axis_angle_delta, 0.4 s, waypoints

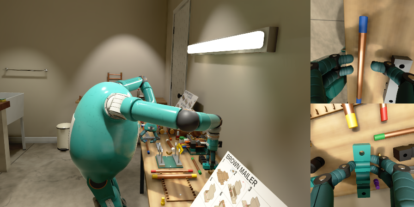R 484 -281 76, -1 0 -100, 33 95 0, 25, tips 0 -21 145, 12 21 146, -12 21 146. L 266 232 24, -15 2 -99, 98 -14 -16, 30, tips 0 24 129, 12 -23 131, -12 -23 131. Base. Camera -98 -1307 607, 25 95 -19, 97 -25 3

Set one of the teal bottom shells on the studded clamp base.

right position: -5.0 8.5 4.0; rotation: -0.01 -0.01 -1.00 30.6; gripper: 1.0; thumb: 0.0 1.4 -0.5; index: 0.0 -1.1 -0.3; middle: 0.0 -1.2 -0.4
left position: 0.1 0.0 0.0; gripper: 3.0; thumb: 0.0 0.0 0.0; index: 0.0 0.0 0.0; middle: 0.0 0.0 0.0
base: 0.0 0.0 0.0
